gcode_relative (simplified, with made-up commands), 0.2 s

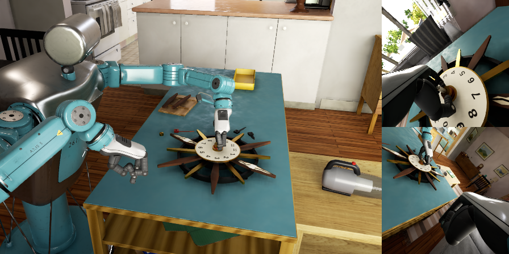R 499 -265 162, 0 0 -100, 91 42 0, 0, tips 21 44 80, 17 48 125, 6 43 74. L 670 119 53, 0 1 -100, -25 97 1, 11, tips 17 -28 106, 18 -65 108, 6 -44 67. Base. Camera 772 -872 655, -18 87 -47, 98 21 1

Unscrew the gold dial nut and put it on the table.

T2 G91 G1 X-0.4 Y1.1 Z-0.1 A0.3 B0.0 C19.8 S0.0
T2 M100 (index) 0.1 -0.2 1.0
T2 M100 (middle) 0.0 0.0 -1.8
